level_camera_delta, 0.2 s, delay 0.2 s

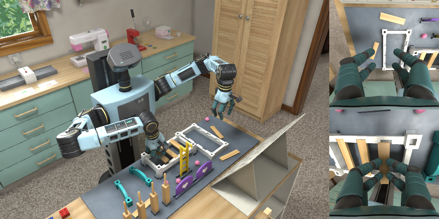R -62 839 864, 13 97 18, -73 22 -64, 6, tips 19 -11 129, 19 11 129, -19 12 129, -19 -10 129. L 248 721 999, 0 100 0, -75 0 -66, 39, tips 19 28 131, 19 -27 131, -19 -27 131, -19 27 131. Base. Camera 923, -2 57 82, 100 4 0

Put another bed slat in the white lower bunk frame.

R501507498502501499494t500511495i500482491m500481491r500519490 L500500500500500500500t500500499i500499500m500499500r500500500 B500500500
